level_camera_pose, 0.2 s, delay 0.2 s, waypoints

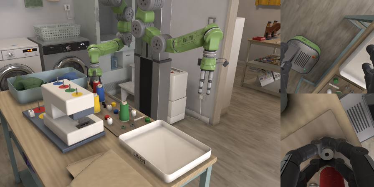R -296 617 1542, 0 100 0, 99 0 15, 0, tips 20 -3 146, 18 3 146, -18 2 144, -18 -3 145. L 326 424 1097, 0 100 0, -31 0 -95, 126, tips 18 74 147, 18 -74 147, -18 -74 147, -18 74 147. Base. Camera 1422, 1 39 92, 100 -1 0
R426654635500600500599500515000t500500500i500500500m500500500r500500500 L581606524500600500469500405126t500500500i500500500m500500500r500500500 B500500500

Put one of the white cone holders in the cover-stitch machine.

R425643635500600500599500516000t499512494i500481490m500486492r500515492 L581606524500600500468500405126
